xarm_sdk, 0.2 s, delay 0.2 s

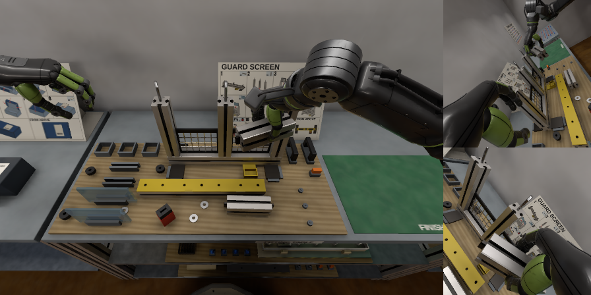R 454 -104 289, 1 -5 -100, 94 34 -1, 40, tips 15 20 124, 23 75 125, 6 75 125, -10 42 56, -22 41 51. L 465 321 344, 11 -32 -94, -32 89 -34, 40, tips 15 -19 124, 24 -74 125, 7 -75 125, -10 -40 66, -21 -39 60. Base. Head 0 49. Camera 102 2 626, 66 0 -75, 0 -100 0
right.set_servo_cartesian([454.1, -104.1, 288.9, -179.5, 2.6, 110.1])
right.set_gripper_position(354)
right.move_thumb(14.8, 20.2, 124.0)
right.move_index(23.4, 75.1, 125.4)
right.move_middle(6.2, 75.2, 124.7)
right.move_ring(-10.4, 41.9, 56.1)
right.move_little(-21.9, 41.5, 51.2)
left.set_servo_cartesian([465.2, 321.4, 344.2, -160.2, -0.1, -160.3])
left.set_gripper_position(355)
left.move_thumb(15.3, -19.4, 124.1)
left.move_index(24.0, -74.3, 124.8)
left.move_middle(6.6, -74.6, 125.4)
left.move_ring(-9.7, -40.4, 66.2)
left.move_little(-21.0, -39.3, 59.6)
base.move(0.0, 0.0, 0.0)
head.move(0.0, 48.7)

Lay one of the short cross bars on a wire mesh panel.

right.set_servo_cartesian([532.1, -96.2, 340.4, -179.8, 3.7, 96.5])
right.set_gripper_position(224)
right.move_thumb(16.0, 38.0, 120.1)
right.move_index(22.6, 65.6, 123.0)
right.move_middle(6.0, 66.8, 122.6)
right.move_ring(-10.6, 42.2, 55.7)
right.move_little(-21.2, 40.6, 52.0)
left.set_servo_cartesian([465.3, 321.2, 344.2, -160.1, -0.1, -160.3])
left.set_gripper_position(349)
left.move_thumb(15.4, -19.5, 124.1)
left.move_index(24.0, -74.4, 124.8)
left.move_middle(6.5, -74.6, 125.4)
left.move_ring(-9.8, -40.6, 65.4)
left.move_little(-21.6, -39.4, 59.1)
base.move(-0.2, -0.1, 0.0)
